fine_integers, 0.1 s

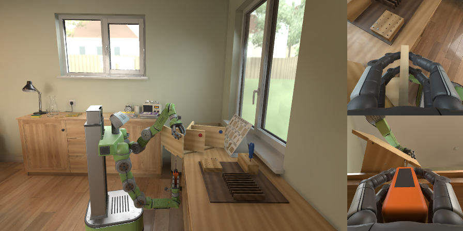R 487 -178 560, 0 0 100, -26 -97 0, 35, tips 18 -25 145, 18 25 145, -18 25 146, -18 -25 146. L 501 -238 902, 17 -62 -76, -97 -26 -1, 8, tips 19 10 145, 18 -13 146, -18 -13 146, -18 11 145. Base. Camera 74 -1603 1362, 26 94 -20, 97 -26 1
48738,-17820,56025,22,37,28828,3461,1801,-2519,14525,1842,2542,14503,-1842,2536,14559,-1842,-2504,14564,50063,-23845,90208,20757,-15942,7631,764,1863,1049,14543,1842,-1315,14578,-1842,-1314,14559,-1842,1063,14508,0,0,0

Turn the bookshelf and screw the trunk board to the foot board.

48708,-17850,56531,19,44,28824,1977,1799,1053,12719,1842,-2462,11300,-1842,-2568,11356,-1842,2589,11366,50125,-23796,89975,20812,-15916,7546,0,1848,-2476,12056,1842,3470,10693,-1842,3457,10672,-1842,-3438,11008,-10,6,2
